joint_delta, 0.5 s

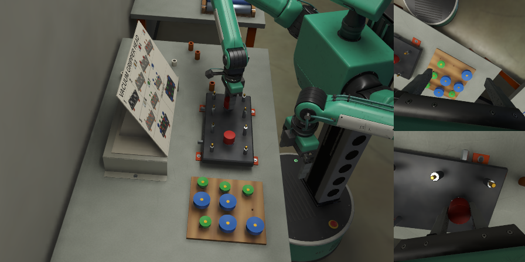R joints 119 26 -121 125 -77 62 89, 429 -83 71, 0 0 -100, -2 -100 0, 41. L joints -8 120 24 120 123 -87 37, 425 381 264, 0 0 -100, 0 100 0, 110. Torso joints 580. Base. Camera 945 1016 1151, -23 -65 -72, -96 28 5

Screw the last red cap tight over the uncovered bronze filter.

R513490485501502486671491 L500499499501499501500500 B500500500
